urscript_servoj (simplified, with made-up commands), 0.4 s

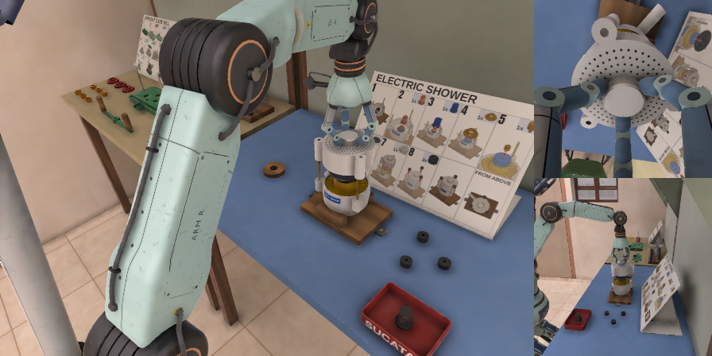R joints -2 19 72 0 78 25, 530 19 232, 1 0 -100, 92 -39 1, 37, tips 0 -25 145, 23 14 146, -24 14 146. Torso joints 184. Camera -94 -310 658, 58 55 -60, 62 -77 -11
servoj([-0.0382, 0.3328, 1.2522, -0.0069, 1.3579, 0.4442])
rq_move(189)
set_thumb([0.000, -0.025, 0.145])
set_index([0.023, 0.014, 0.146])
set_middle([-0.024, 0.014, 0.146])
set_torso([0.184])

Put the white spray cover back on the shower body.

servoj([-0.0379, 0.3357, 1.2684, -0.0067, 1.3386, 0.4441])
rq_move(216)
set_thumb([0.000, -0.001, 0.133])
set_index([-0.008, -0.004, 0.127])
set_middle([0.008, -0.003, 0.127])
